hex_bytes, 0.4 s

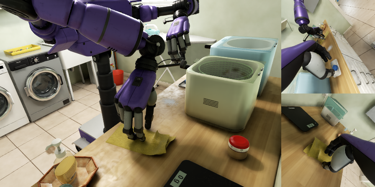R -25 488 606, 0 100 1, -51 1 -86, 46, tips 26 45 217, 42 118 219, 11 118 219, -17 70 116, -37 68 104. L 219 368 1126, 24 95 -20, 51 5 86, 56, tips 26 -41 218, 41 -122 220, 11 -123 219, -17 -70 116, -37 -68 105. Camera 515, -3 47 88, 100 7 0

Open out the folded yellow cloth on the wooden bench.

76D7FC80380880B5ABB928008008007F28027FF80D8087FB800800800800800800800800800800800800ABB800800800800800800800800800800800800800800800
